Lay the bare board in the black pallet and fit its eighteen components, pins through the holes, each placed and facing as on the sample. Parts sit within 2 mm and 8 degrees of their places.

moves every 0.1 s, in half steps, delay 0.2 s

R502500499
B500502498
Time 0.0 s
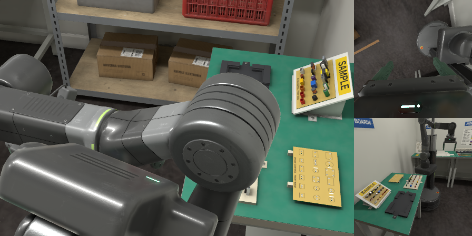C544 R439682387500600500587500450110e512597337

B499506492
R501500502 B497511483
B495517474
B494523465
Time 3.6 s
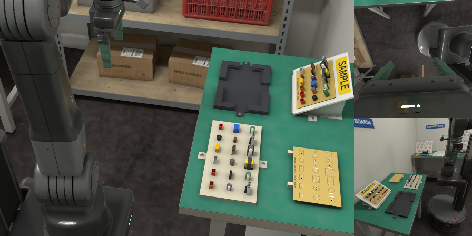C544 R461682488500600500487500401110e441597402

R612518471481452487500
R624522466479446486460
R627526462479444484460
R627528458481444483460
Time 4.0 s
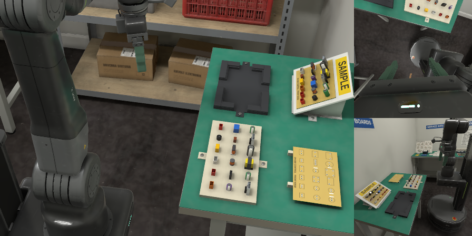C544 R481685483509599490517488402074e441597408

R625528454481446483460
R621530451481448483471
R618534449481450483500
R616538445483450485500
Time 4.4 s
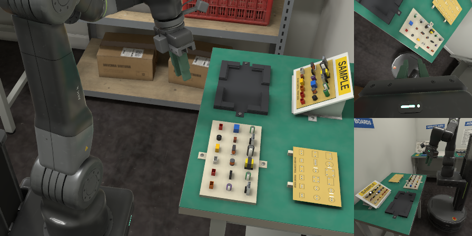C544 R508692474525595483551472419016e444598415

R612540441483452485500
R607540435483454485500
R605542436483456485500
R603548436485458487500
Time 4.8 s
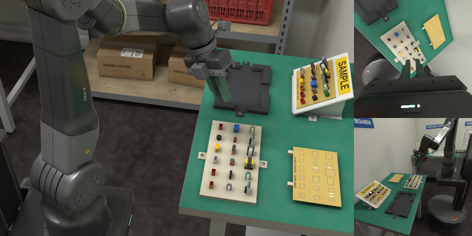C544 R532700462541590482572457446014e450598420

R600552440487460489500
R586556449489468489500
R573560462491478491500
R562564475496486494500
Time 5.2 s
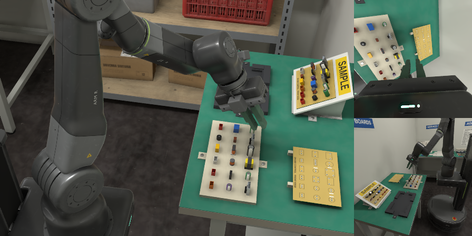C544 R553710449552584487580446474014e461600424

R555566482498490496500
R541560487
R529548492
R516526497
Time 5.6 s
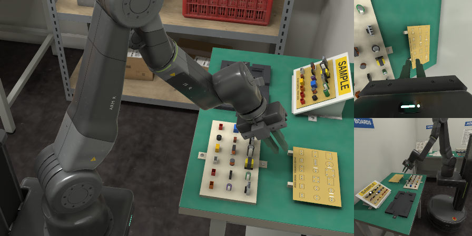C544 R566724444556582489581443485014e478606429

hold
hold
hold
hold
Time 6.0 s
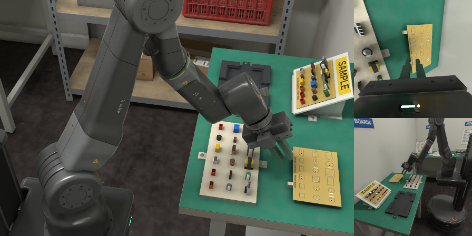C544 R569729443556582489580443484014e486609430

hold
R498498498
hold
R498498498
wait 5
R508516499497498492500
R518534501497498486500
R522544500499498484500
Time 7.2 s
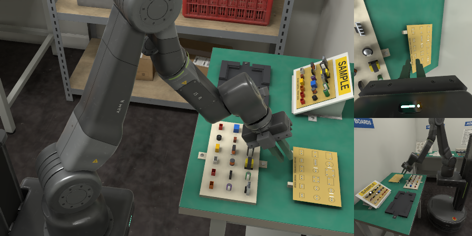C544 R569729443556582489580443484014e485609430

R522540500499498486500
R518534499499498490500
R516526499499498492500
R514520497
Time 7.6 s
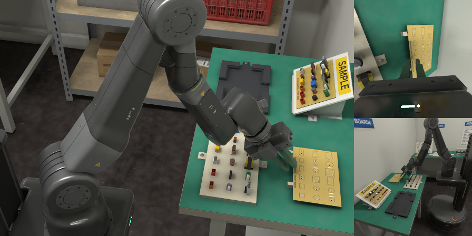C544 R574737443564575488574434487014e496615429

R514514497500500498500
R514506497499500492500
R512498497499500482500
R508498497499500486500
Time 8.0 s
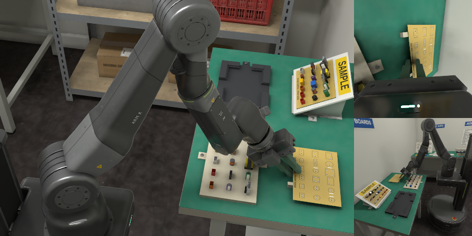C544 R578743443568573488572431488014e503619429

hold
hold
R500498498500500500486
hold
hold
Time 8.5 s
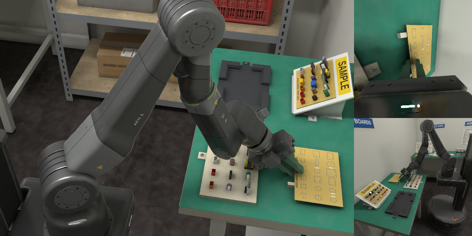C544 R579743442573567487566426488014e505620428

hold
hold
R498500500500500500500
hold
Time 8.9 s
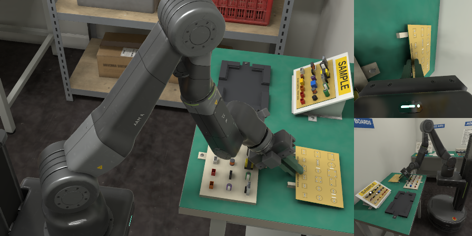C544 R579742442573567487566426488008e505620428

hold
R498494498500500500500
R498484498500500498500
R500474498497500490500
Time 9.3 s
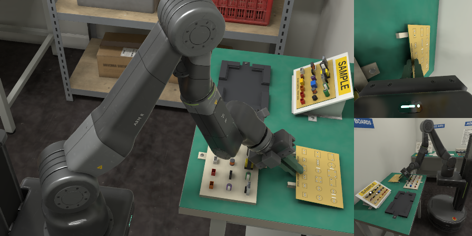C544 R579742442574566487565425488007e505620429

R502466498497500482500
R504458498496500476500
R502452502496500474500
R491448519496500474500
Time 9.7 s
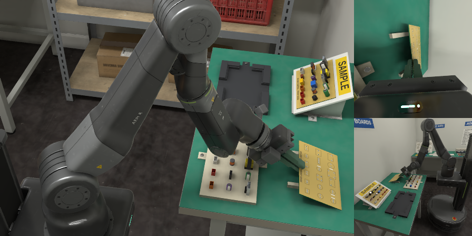C544 R580736442580558485557418490003e503619428

R479446538496500476500
R464450553496500476500
R451458562496500476500
R431474568496500478500
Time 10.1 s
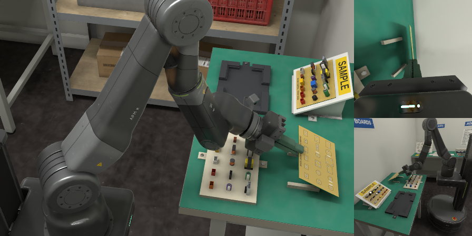C544 R578725448589542484541409492001e499617432

R419488568497500482500
R413496569497500484500
R413498569497500486500
R413498571497500486500
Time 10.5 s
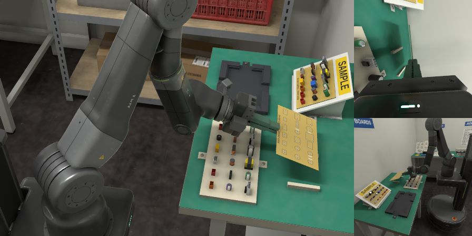C544 R563720462594528483528404495001e493618445

R415498573497500486500
R424500580499500486500
R437504589499500486500
R455510598497500488500
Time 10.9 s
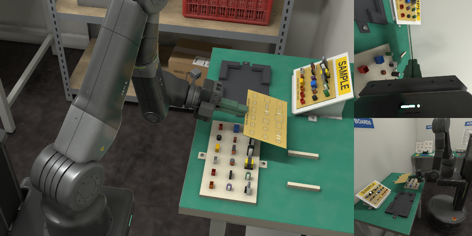C544 R545720478597518482518402497001e482622464

R472516604497500492500
R488520607500500494500
R500522608
R506524606500498496500
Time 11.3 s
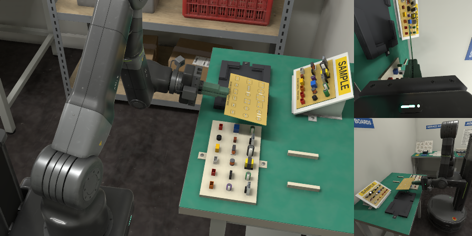C544 R537723497598511482511401499001e471630480

R506524598500498496500
R506528582500498496500
R507530564500500496500
R508532548
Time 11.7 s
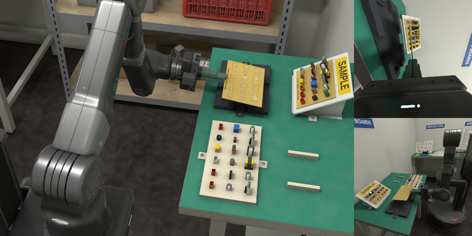C544 R537728520598508482508400499001e468642492

R507530536
R503518518
hold
R500498498
